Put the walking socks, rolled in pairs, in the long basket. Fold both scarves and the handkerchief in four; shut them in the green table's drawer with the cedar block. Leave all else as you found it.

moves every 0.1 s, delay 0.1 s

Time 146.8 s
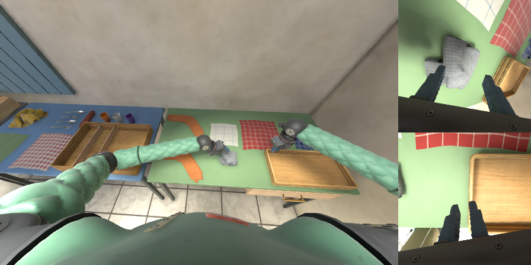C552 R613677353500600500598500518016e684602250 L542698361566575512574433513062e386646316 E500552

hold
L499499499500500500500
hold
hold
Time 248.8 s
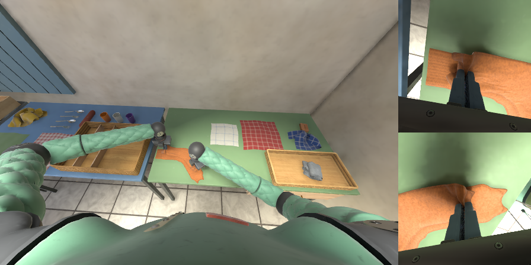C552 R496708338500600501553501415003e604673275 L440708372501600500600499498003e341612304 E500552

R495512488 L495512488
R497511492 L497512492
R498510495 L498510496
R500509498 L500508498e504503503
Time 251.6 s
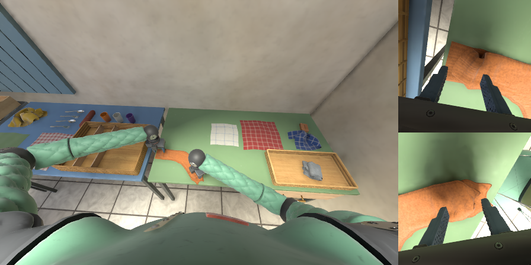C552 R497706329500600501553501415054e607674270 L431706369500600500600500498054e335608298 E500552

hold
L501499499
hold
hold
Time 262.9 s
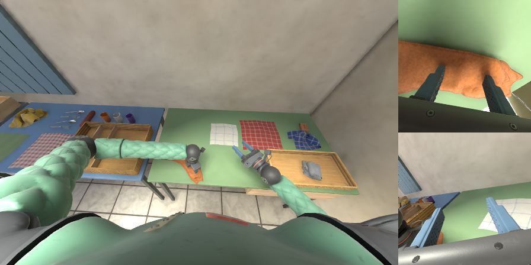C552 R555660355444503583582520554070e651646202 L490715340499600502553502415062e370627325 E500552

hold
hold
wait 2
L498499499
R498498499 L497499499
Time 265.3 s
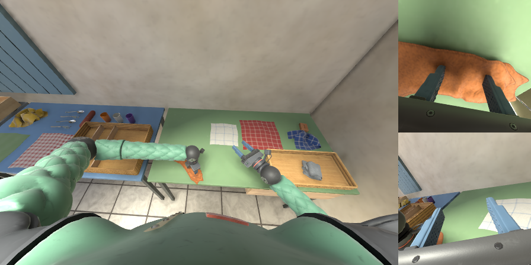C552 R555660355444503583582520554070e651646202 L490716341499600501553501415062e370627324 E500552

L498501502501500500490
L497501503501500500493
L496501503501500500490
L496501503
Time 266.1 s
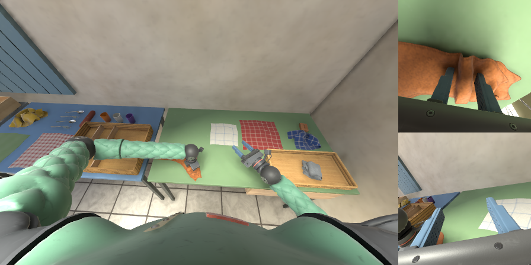C552 R555660355444503583582520554070e651646202 L488716344500600502553502415028e369626324 E500552

L496502503500500500492
L496501504
L496501503500500500493
L496502503
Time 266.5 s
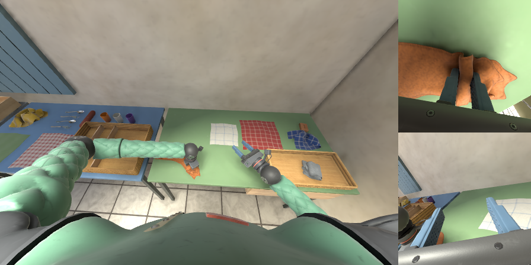C552 R555660355444503583582520554070e651646202 L487716345500600501553501415014e369625325 E500552

L496502502501500500495
L496501502
L496501502500500501495
L496502502500500501495
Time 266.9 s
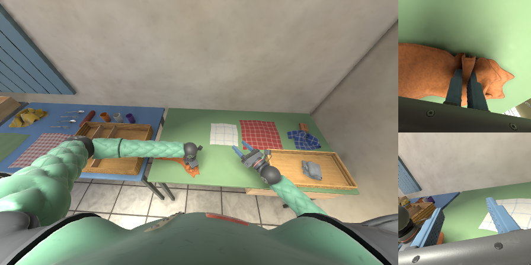C552 R555660355444503583582520554070e651646202 L487716347500600502553502415007e368625325 E500552

hold
hold
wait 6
L497496499500498500500
L496489500500495500500
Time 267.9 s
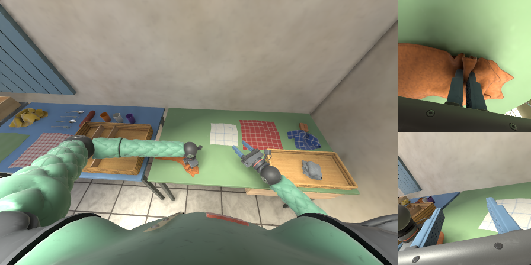C552 R555660355444503583582520554070e651646202 L486716347499600502553502415007e368625325 E500552

L496480501500493500500
L497473502500491500500
L498469504500489499500
L499468504499488499500
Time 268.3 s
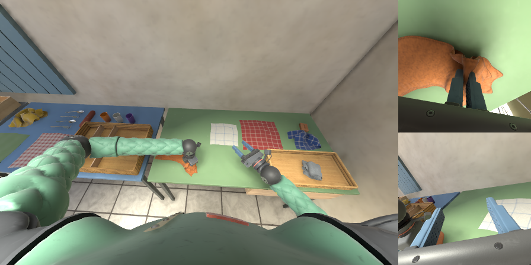C552 R555660355444503583582520554070e651646202 L485707348499600501562501422007e365622324 E500552

L498467505499487500500e497490505
L499468506500487500500
L500469506500487500500
L502470506500487500500
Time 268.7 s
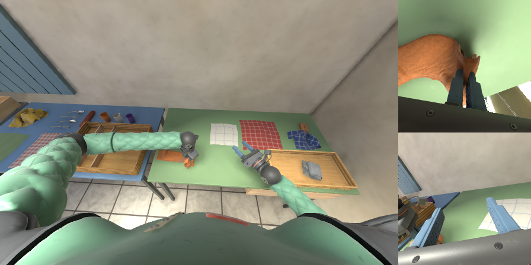C552 R555660355444503583582520554070e651646202 L485694350500600501576501435007e363619325 E500552

L505471507500486500500
L508469509500485500500
L511469510500486500500
L514470511500486500500e514496514
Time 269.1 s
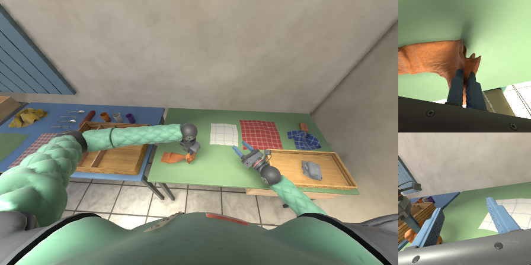C552 R555660355444503583582520554070e651646202 L488681354500600500588500452007e366618328 E500552

L517471511500485500500e517496516
L518474510500486500500
L519475510500486500500
L519478509500485500500
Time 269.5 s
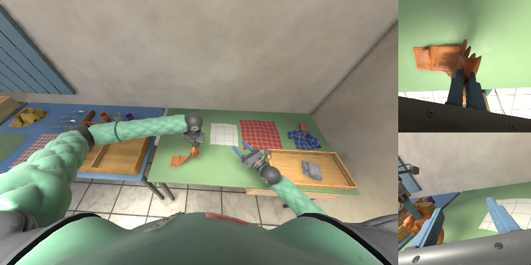C552 R555660355444503583582520554070e651646201 L496670359499600500596500472006e374617334 E500552

L519482509500485500500
L519486508500486499500
L520488507500486499500
L521490506500486500500
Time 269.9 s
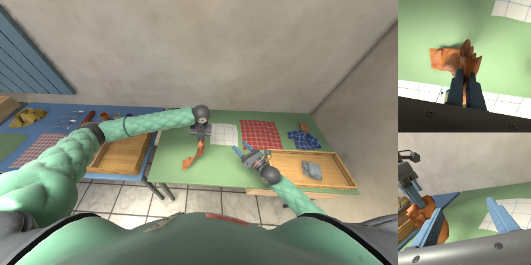C552 R555660355444503583582520554070e650646201 L504663363500600500600500493006e383619338 E500552

L522491506500486500500
L524492506500485500500
L525492506500485500500e528504510
L527492505500486499500
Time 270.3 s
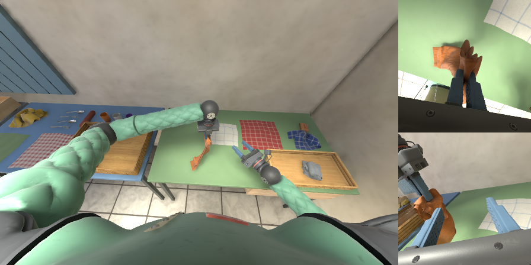C552 R555660354444503583582520554070e650646201 L514660366500600499599500515006e394622342 E500552

L529493505500486499500
L529494504499486500500e533504509
L530494504499486500500e531491516
L531495504500486499500e530487516
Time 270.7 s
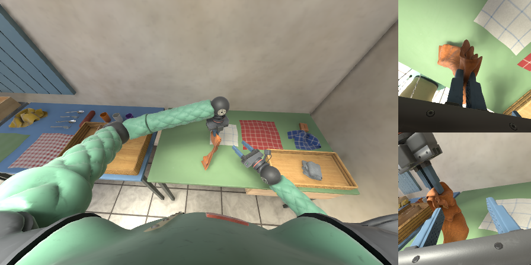C552 R555660354444503583582520554070e650646201 L527657369500600498594500535006e407622346 E500552

L530496503500487499500e530495510
L528496502500488499500
L521497501500490500500
L514498501500493500500
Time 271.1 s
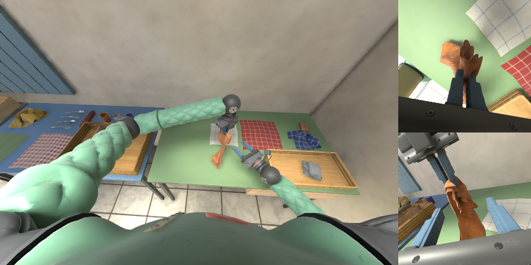C552 R554660354444503583582520554070e650646201 L540656370501600498586500552006e417621349 E500552

L508498500
hold
hold
L498499499
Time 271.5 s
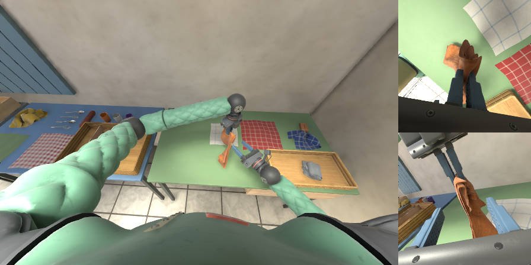C552 R554660354444503583582520554070e649646201 L543656371501600497583500556006e420622349 E500552

hold
hold
hold
hold
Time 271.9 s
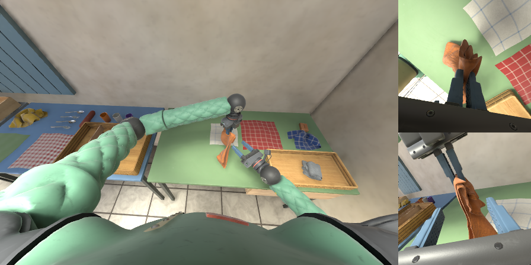C552 R554660354444503583582520554070e650646201 L543656371501600498583500555006e420622349 E500552

hold
hold
L501498496
L503498493
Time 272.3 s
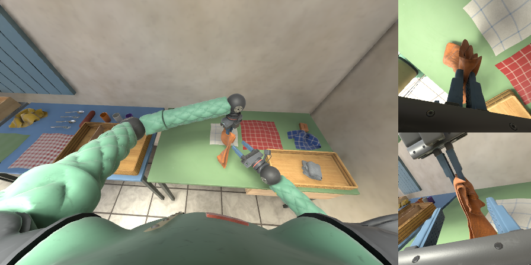C552 R554660354444503583582520554070e650646201 L543656371501600498583500555006e420622349 E500552

L506497489
L508497487
L509497484e511501501
L510497483e509492506
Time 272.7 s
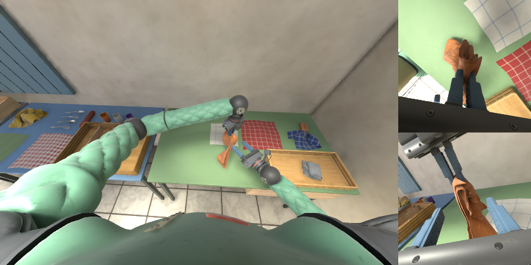C552 R554660354444503583582520554070e650646201 L546656366501600498583500555006e423623349 E500552

L510496482499499499500e508485510
L510496482e509490507
L510497482
L510496482
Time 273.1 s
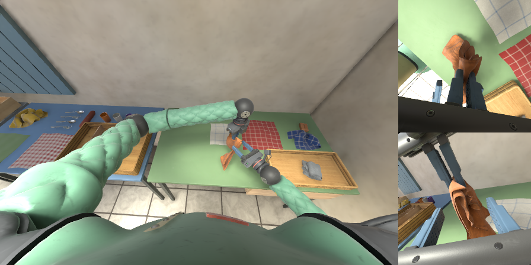C552 R554660354444503583582520554070e649646201 L551655359502600497583500556006e426619352 E500552

L510496483
L509497485
L506498489
L504498491
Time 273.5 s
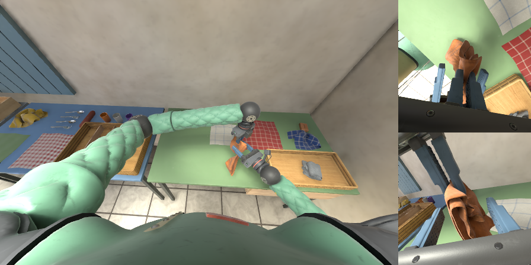C552 R554660354444503583582520554070e649646201 L555654353502600497583500556006e430621351 E500552

hold
hold
hold
R499499498500500500495 L499498498
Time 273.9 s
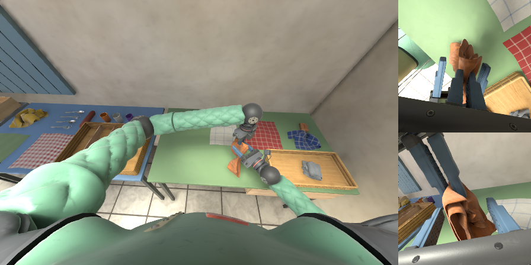C552 R554660354444503583582520554070e649646201 L556654351502600497583500556006e431621351 E500552

hold
R499498499
L499499499
R499498499500500500495
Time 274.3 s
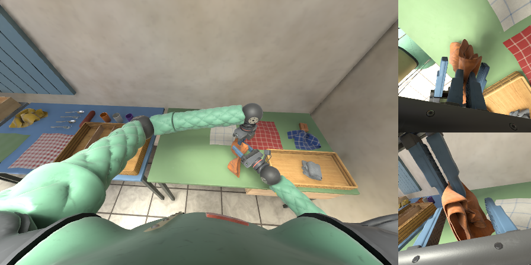C552 R554660354444503583582520554065e649646201 L556654351502600497583500556006e431621351 E500552

hold
R499499499500500500495
hold
R499499499500500500495
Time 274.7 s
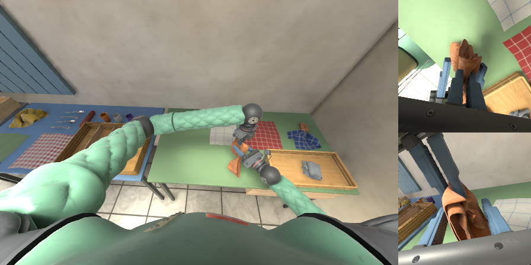C552 R554660354444503583582520554055e649646201 L556654351502600497583500556006e431621351 E500552

hold
R499498499500500499495
hold
R498498499500500500495
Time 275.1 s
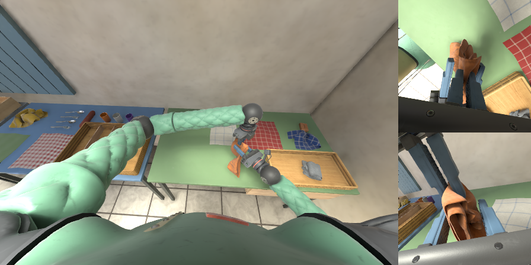C552 R554660354444504583582520554045e649646201 L556654351502600497583500556006e431621351 E500552

hold
R499499498500500500495
hold
R499499499501500500495
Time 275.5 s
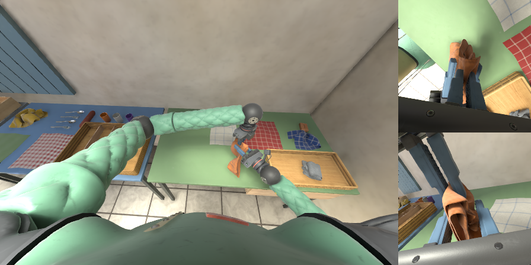C552 R554660354444504583582520554035e649646201 L556654351502600497583500556006e431621351 E500552

hold
R499498499
hold
R499498499500500500495
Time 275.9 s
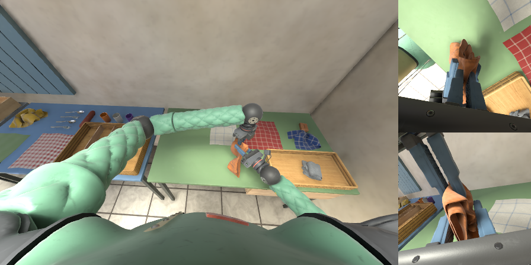C552 R554660354444503583582520554030e649646201 L556654351502600497583500556006e431621351 E500552

hold
R499499499500500500495
hold
R499499499500500500495
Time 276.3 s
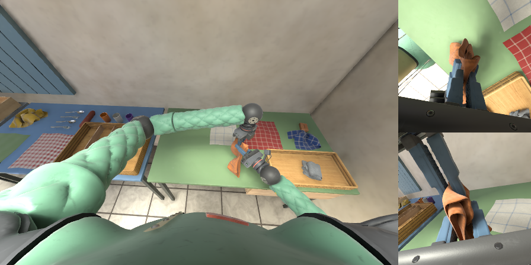C552 R554660354444503583582520554020e649646201 L556654351502600497583500556006e431621351 E500552

hold
R499498498500500499495
hold
R499498499500500500497
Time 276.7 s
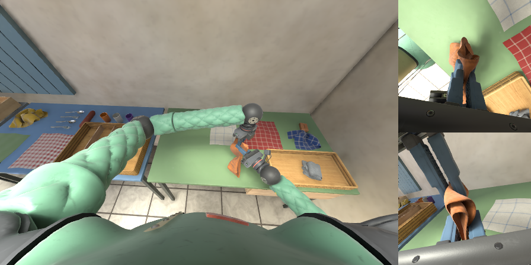C552 R554660354444504583582520554011e649646201 L556654351502600497583500556006e431621351 E500552

hold
R499499499500500500497
hold
hold
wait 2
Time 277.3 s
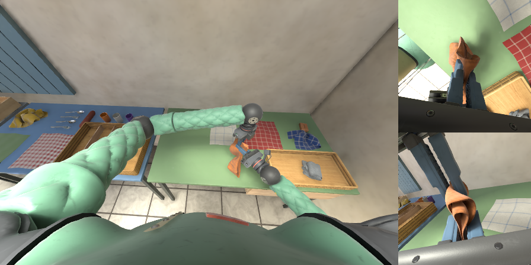C552 R554660354444504583582520554008e649646201 L556654351502600497583500556007e431621351 E500552

hold
L498498499500500500517
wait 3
L499498498500500500516
hold
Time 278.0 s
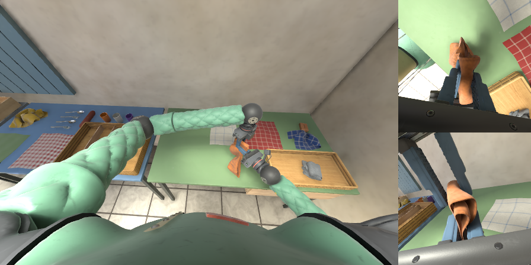C552 R554660354444504583582520554008e649646201 L556654351502600497583500556033e431621351 E500552

L499496499500500500515
L499490499e502484510
L499483500500500500515e501471517
L497473502e501472515
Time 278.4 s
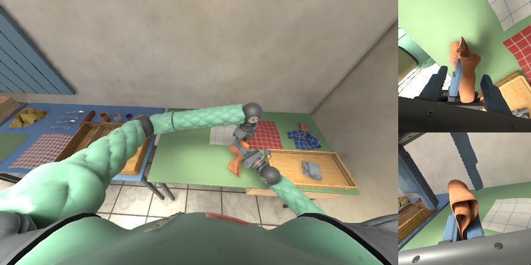C552 R554660354444504583582520554008e649646201 L556651351502600497583500556065e430615355 E500552

L495465504500500500515e500470515
L494459506e499466516
L493456509500500500504e496454519
L492459509e495456516
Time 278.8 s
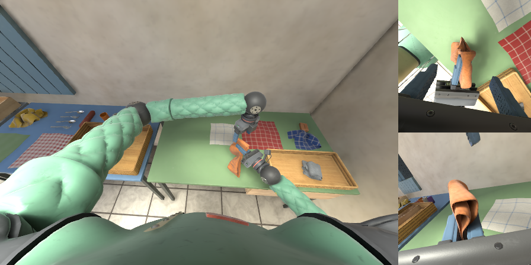C552 R554660354444504583582520554008e649646201 L554637354502600497583500556090e428599361 E500552

L492463509e496470510
L493472507e498485505
L494480506e499491503
L496490503e501494502
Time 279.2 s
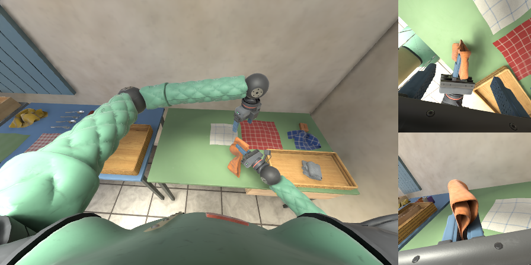C552 R554660354444504583582520554008e649646201 L552623358502600497583500556090e426590365 E500552

Le502498501
hold
L499498498
hold
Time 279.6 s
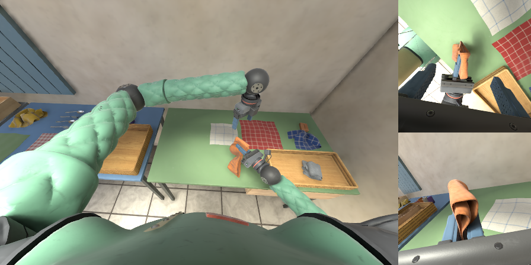C552 R554660354444504583582520554008e650646201 L551622358502600497583500556090e426589365 E500552

hold
hold
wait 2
R499498499496501506500
R499498499491501514500
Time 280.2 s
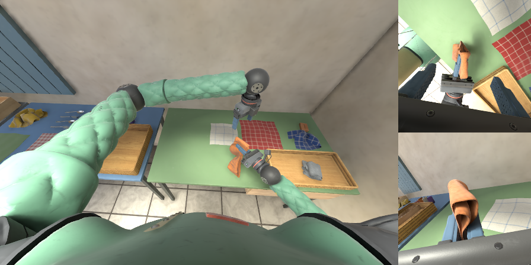C552 R554660354445504583581524553008e649646200 L551622358502600497583500556090e426589365 E500552

R499499499486501522500
R499499499482501527500
R499499499480501530500
R499498499479501531500
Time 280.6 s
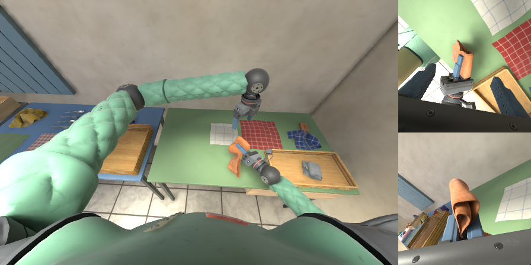C552 R554660354445504583565564541008e649647200 L551622358502600497583500556090e426589365 E500552

R499498499479501531500
R499498499480502530500
R499499498480502530500
R498499498480501530500
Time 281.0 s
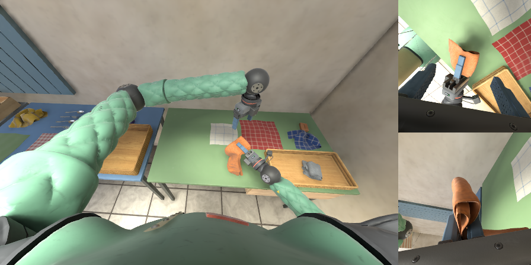C552 R554660354445504583529595514008e648647199 L551622358502600497583500556090e426589365 E500552

R498498499480501531500
R499499500480501530500
R499499499479501531500
R499498499479502531500
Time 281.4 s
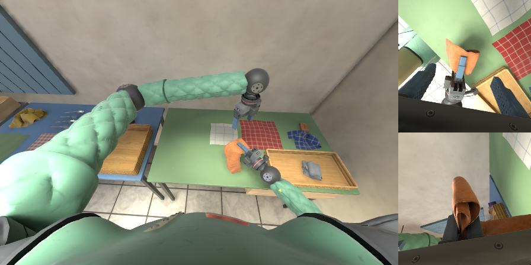C552 R554660354444504583483597484008e648647200 L551622358502600497583500556090e426589365 E500552

R498498498480502530500
R498498498480502530500e486510496
R499498499480501530500e479513493
R499499499480501531500
